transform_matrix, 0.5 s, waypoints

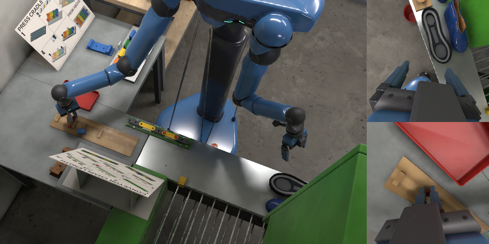R 523 -484 39, 0 0 -100, -88 48 0, 15. L 195 511 195, 13 35 -93, 93 -36 -1, 94. Base. Camera 930 333 1589, -39 -20 -90, -51 86 4
right matrix: -0.476 -0.879 -0.003 0.523 -0.879 0.476 -0.004 -0.484 0.005 0.000 -1.000 0.039; gripper: 0.015
left matrix: 0.338 0.932 0.130 0.195 0.865 -0.362 0.348 0.511 0.372 -0.005 -0.928 0.195; gripper: 0.094
base: 0.000 0.000 0.000

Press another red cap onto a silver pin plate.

right matrix: -0.476 -0.879 0.000 0.490 -0.879 0.476 0.005 -0.408 -0.004 0.002 -1.000 0.075; gripper: 0.000
base: 0.000 0.000 0.001
